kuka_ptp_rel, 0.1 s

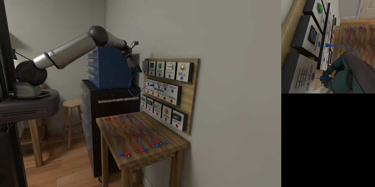R joints 2 57 67 59 96 -84 -10, 723 218 384, 68 31 -67, -9 -86 -49, 0, tips 9 36 125, 17 57 127, 7 44 68, -10 42 60, -22 41 54. Torso joints 729. Base. Camera 200 -785 456, 46 86 -23, 89 -46 4

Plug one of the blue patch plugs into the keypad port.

PTP_REL {A1 -1.99, A2 1.01, A3 -0.33, A4 -4.36, A5 0.74, A6 -2.57, A7 -1.74}
